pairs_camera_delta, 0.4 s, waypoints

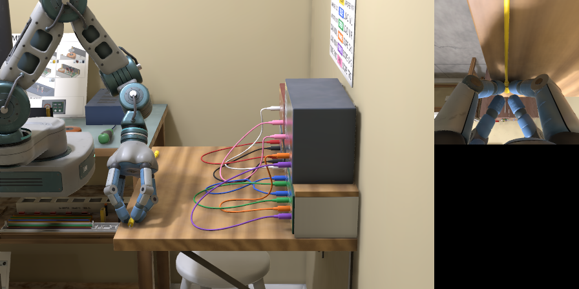R -184 149 1541, 0 94 -35, 68 -25 -69, 14, tips 0 -17 156, 18 0 156, 0 17 156, -17 0 156. Base. Camera 604, -2 -96 -29

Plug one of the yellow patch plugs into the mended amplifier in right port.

position x=+0 y=+3 z=+0 rotation rx=-0.1 ry=-0.1 rz=+0.2 grip=-14 thumb thumb_x=+0 thumb_y=+21 thumb_z=-14 index index_x=-32 index_y=+0 index_z=-22 middle middle_x=+0 middle_y=-32 middle_z=-22 ring ring_x=+33 ring_y=+0 ring_z=-22 | base forward=+0 left=+0 turn_left=+0.0
